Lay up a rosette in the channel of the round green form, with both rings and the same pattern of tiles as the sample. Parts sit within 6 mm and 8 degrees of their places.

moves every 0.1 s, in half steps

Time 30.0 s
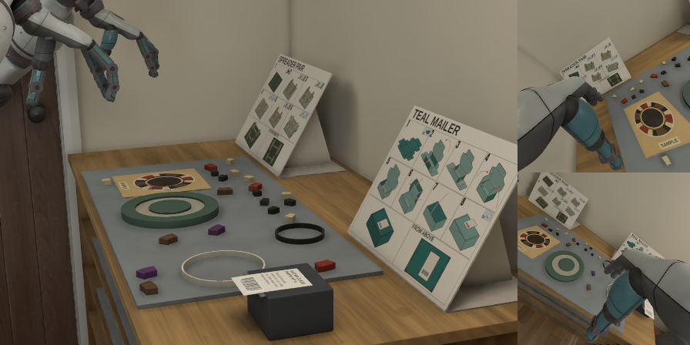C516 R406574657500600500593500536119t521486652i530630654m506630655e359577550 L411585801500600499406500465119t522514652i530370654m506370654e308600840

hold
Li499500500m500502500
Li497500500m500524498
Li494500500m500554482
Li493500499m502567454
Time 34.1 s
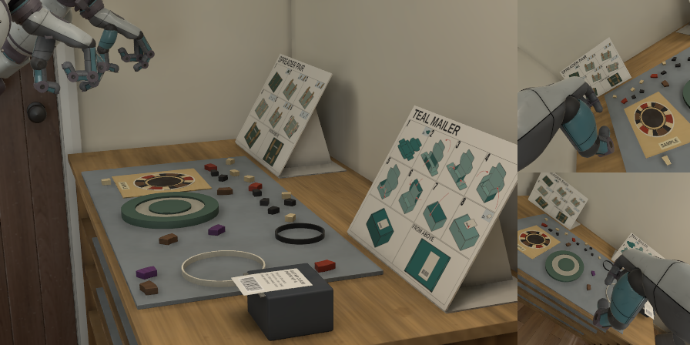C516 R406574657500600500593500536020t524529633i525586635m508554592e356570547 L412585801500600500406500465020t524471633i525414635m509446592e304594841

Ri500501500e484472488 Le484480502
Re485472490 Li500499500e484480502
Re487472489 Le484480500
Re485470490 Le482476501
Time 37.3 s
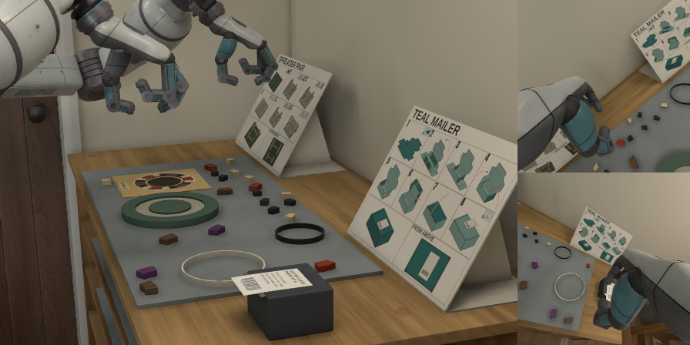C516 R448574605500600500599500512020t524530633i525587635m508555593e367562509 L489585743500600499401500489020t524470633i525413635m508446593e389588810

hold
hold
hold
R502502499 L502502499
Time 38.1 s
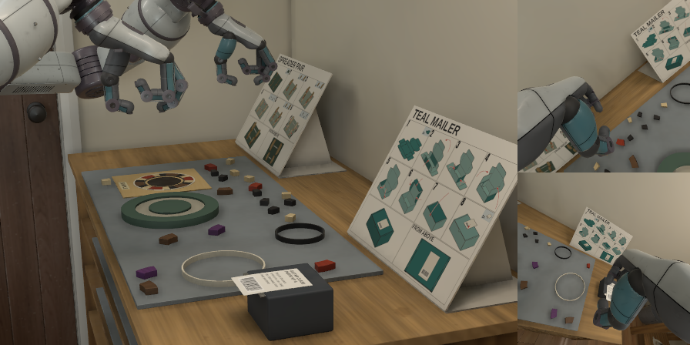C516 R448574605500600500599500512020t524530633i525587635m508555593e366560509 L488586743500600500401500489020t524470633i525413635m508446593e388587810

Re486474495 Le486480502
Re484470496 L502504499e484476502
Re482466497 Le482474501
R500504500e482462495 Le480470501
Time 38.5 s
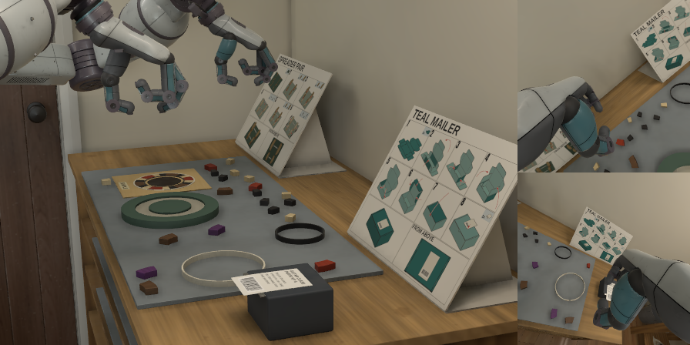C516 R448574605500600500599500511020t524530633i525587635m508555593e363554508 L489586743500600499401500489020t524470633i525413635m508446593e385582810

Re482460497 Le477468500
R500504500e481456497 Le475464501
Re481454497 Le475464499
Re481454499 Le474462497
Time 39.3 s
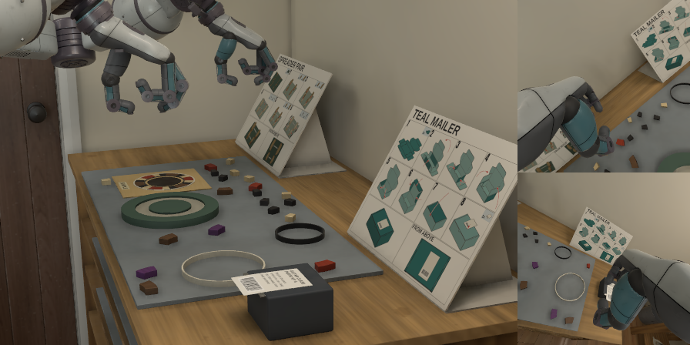C516 R448574605500600500599500512020t524530633i525587635m508555593e356536508 L489585743500600499401500489020t524470633i525413635m508446593e376567809

R499500498e488470501 L498500501e483474492
R499498498e490478501 L500498500e486480494
Re492482502 Le490482494
R500496500 L500496500
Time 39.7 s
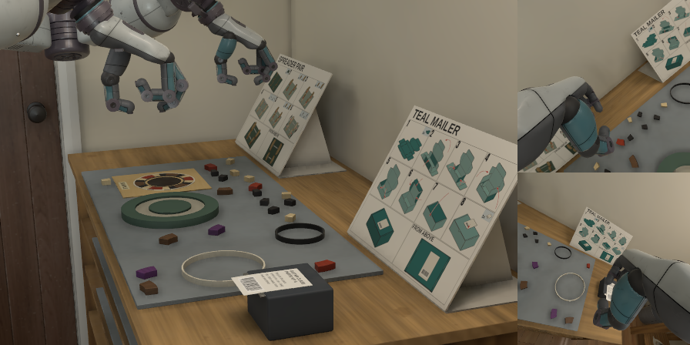C516 R448574605499600500599501512020t524530633i525587635m508555593e354531508 L488586743500600499401500489020t524470633i525413635m508446593e373562808

R500498500 L499498498
L500496500
hold
hold
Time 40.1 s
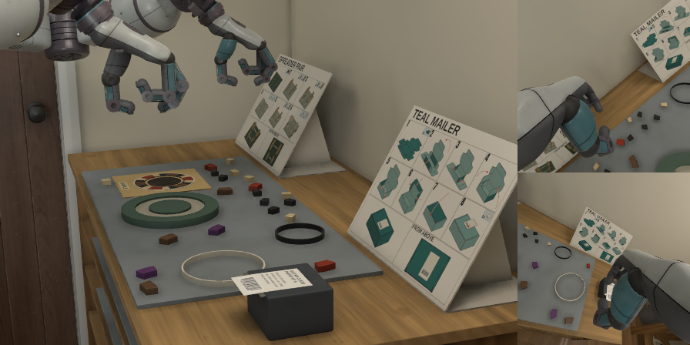C516 R448574605500600500599500512020t524530633i525587635m508555593e354531508 L489586743500600499401500489020t524470633i525413635m508446593e373562808

hold
hold
hold
R499500504502500501500
R496504509505502503500
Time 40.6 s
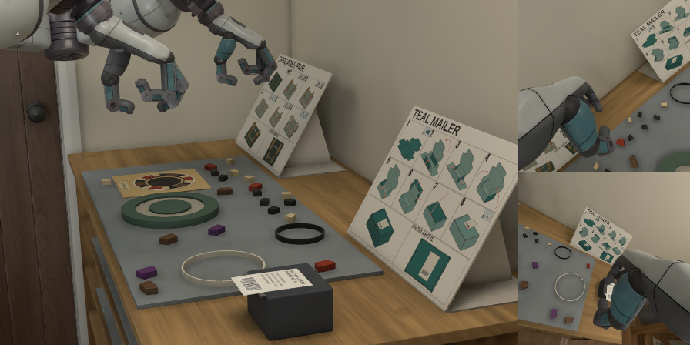C516 R448574605499600500599501512020t524530633i525587635m508555593e354531508 L488586743500600499401500489020t524470633i525413635m508446593e373562808

R494506516510502506500
R492508523514502506500
R491510527519504509500
R487514535524506512500
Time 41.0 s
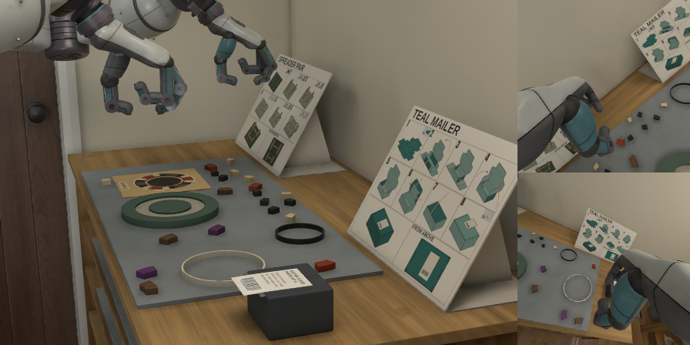C516 R446576610495599509599504510020t524530633i525587635m508555593e355532508 L488585743500600499401500489020t524470633i525413635m508446593e373562808

R486514541527508515500
R484512546532510518500
R481510553535510521500
R478510556540512524500
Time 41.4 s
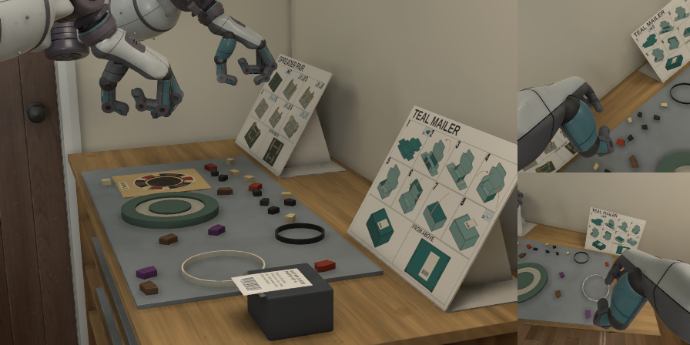C516 R442578620484594530599515505020t524530633i525587635m508555593e356533509 L488585743500600499401500489020t524470633i525413635m508446593e373562808

R479506560543516528500e502520501
R479502560546520531500e500524500
R480496562549522534500e503524503
R482492561550524538500e502524501
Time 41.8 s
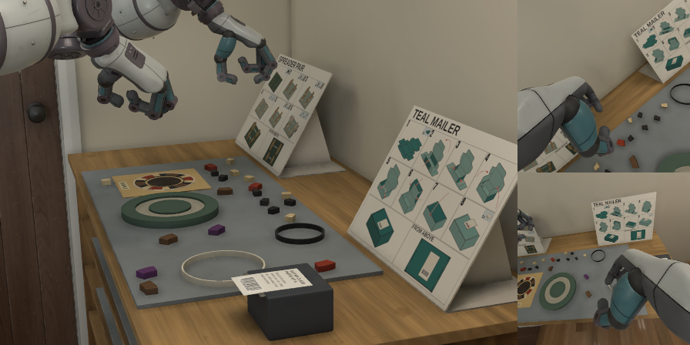C516 R437578633472576559594534501020t524530633i525587635m508555593e357537509 L488585743500600499401500489020t524470633i525413635m508446593e373562808

R485484560553526543500e503526503
R493476558556528547500e501526502
R498474552557532551500e501526502
R506470546557534555500e501528502
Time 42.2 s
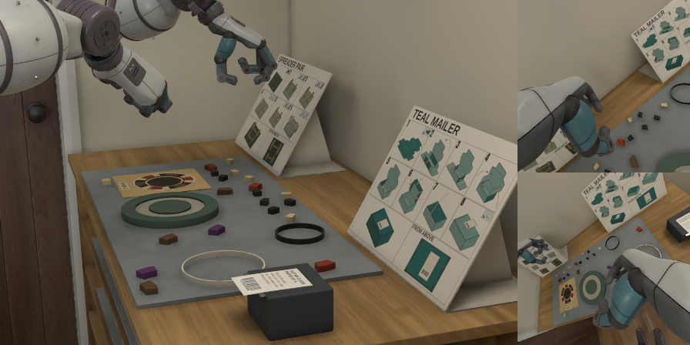C516 R435572646468538587579562502020t524530633i525587635m508555593e357543510 L488585743500600499401500489020t524470633i525413635m508446593e373562808

R514468538558536561500e499530502
R526464528559538565500e499532502
R538468519561542570500e499534502
R553472510562542576500e501536504
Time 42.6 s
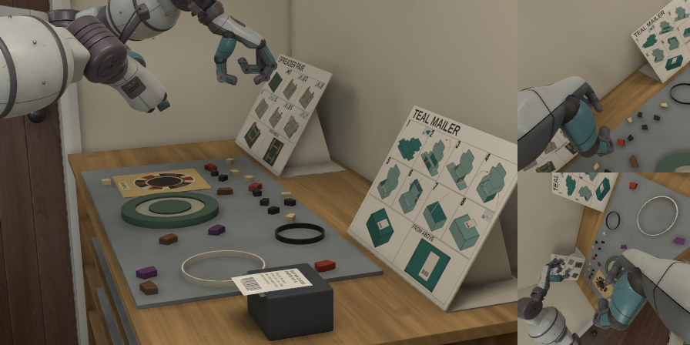C516 R441563653488489599546587515020t524530633i525587635m508555593e358549510 L488586743500600499401500489020t524470633i525413635m508446593e373562808

R568470504563542578500
R581478501561542577500
R591490500558540575500
R599496500558538575500e535528523
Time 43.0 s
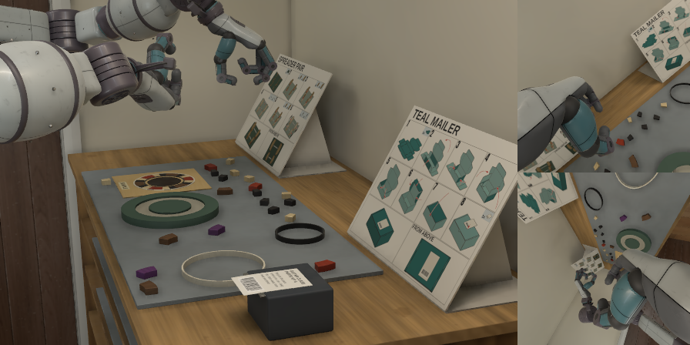C516 R458557653531454584506589546020t524530633i525587635m508555593e361555513 L488586743500600499401500489020t524470633i525413635m508446593e373562808

R603508499556538576500e540520526
R603526497552538577500e541518530
R598544494550538575500e540522533
R591558492548538578500
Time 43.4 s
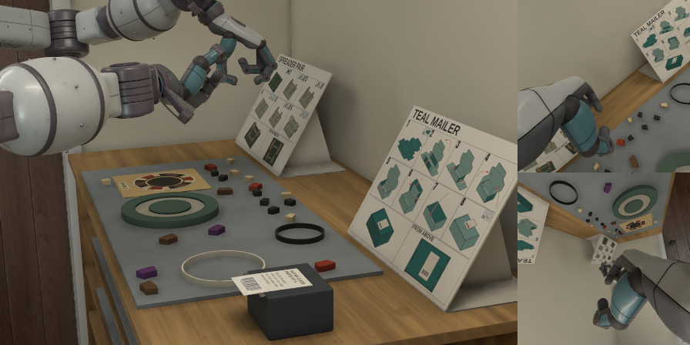C516 R481561651573456552482561577020t524530633i525587635m508555593e369560519 L489585743500600499401500489020t524470633i525413635m508446593e373561808

R583578492545538579500
R575590494543536580500
R563598495540536578500
R548602495538536577500e536516534
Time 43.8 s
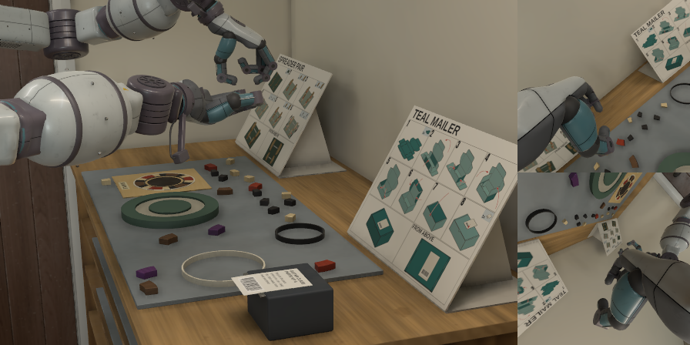C516 R497580648597494522480523595020t524530633i525587635m508555593e377563525 L488585743500600499401500489020t524470633i525413635m508446593e372562808

R539596491535538575500e533514530
R531584485532538572500e530508527
R525566479529538567500e527500524
R519552472528538563500e522496519
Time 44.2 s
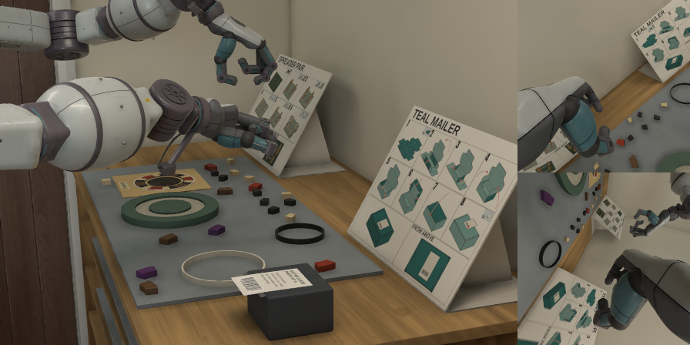C516 R504599644592539500502495600020t524530633i525587635m508555593e382566531 L488585743500600499401500489020t524470633i525413635m508446593e373562808

R511542472527538561500e519494517
R505534474524536558500
R496526478524534556500
R489524484521532552500
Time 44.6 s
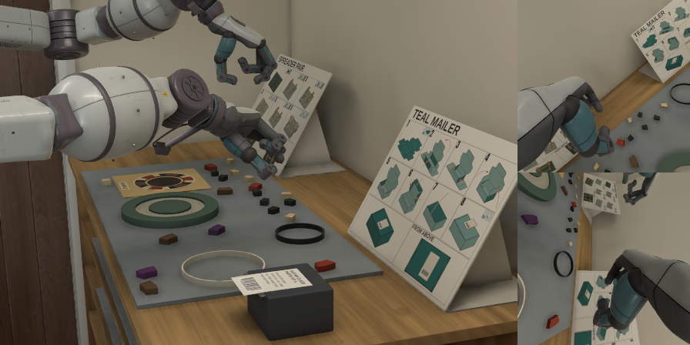C516 R504608638567573490532484594020t524530633i525587635m508555593e386564534 L488585743500600499401500489020t524470633i525413635m508446593e373562808

R483520490520528549500
R479516493517526547500
R478510496516522543500
R475508501515520539500
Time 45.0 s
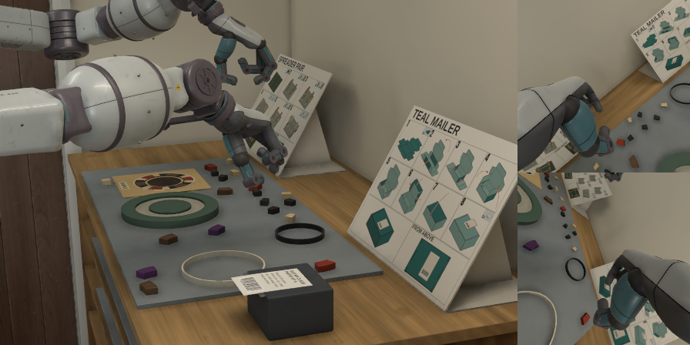C516 R499613636538592491553487584020t524530633i525587635m508555593e388563536 L488585743500600499401500489020t524470633i525413635m508446593e373562808

R476504503514518536500
R474502505511516534500
R476498504510512530500
R479500506507510525500
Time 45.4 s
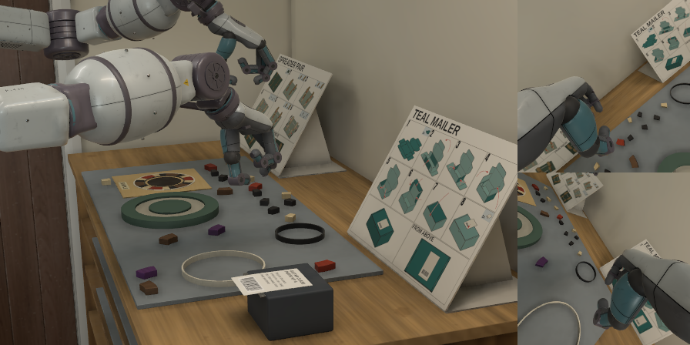C516 R493614637515599496564493576020t524530633i525587635m508555593e390562537 L488585743500600499401500489020t524470633i525413635m508446593e373562808

R483498505506508521500
R485496504505506517500
R490496503504506513500
R492498502503504510500
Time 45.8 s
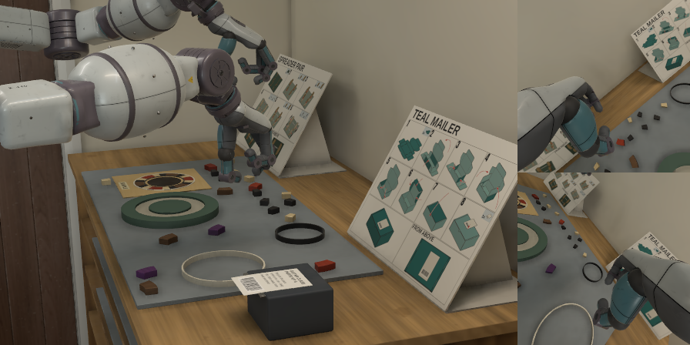C516 R489613638502600499569499573020t524530633i525587635m508555593e391562538 L488585743500600499401500489020t524470633i525413635m508446593e373562808

hold
hold
hold
R500518500t500503500i500497500 L502518506500506500500
